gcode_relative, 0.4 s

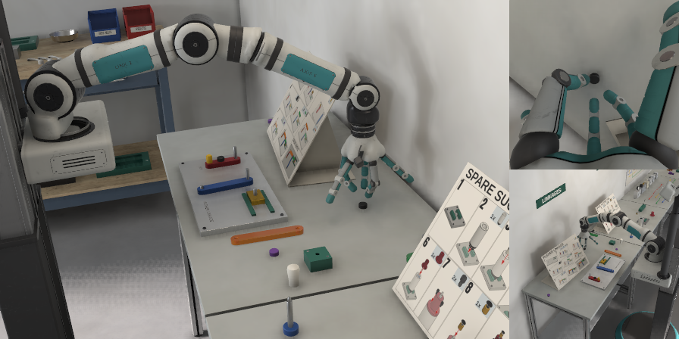R 756 -187 54, 0 0 -100, -11 99 0, 34, tips 0 -25 147, 113 -37 129, 14 20 146, -15 20 147, -113 -36 129. Base. Camera 157 -1525 803, 21 88 -42, 96 -26 -7

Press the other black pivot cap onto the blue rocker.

G91 G1 X0.0 Y0.6 Z-37.9 A0.4 B0.2 C0.0 S19.8
M100 (thumb) 0.0 9.3 0.0
M100 (middle) -4.0 -6.1 0.2
M100 (ring) 5.1 -7.1 0.8
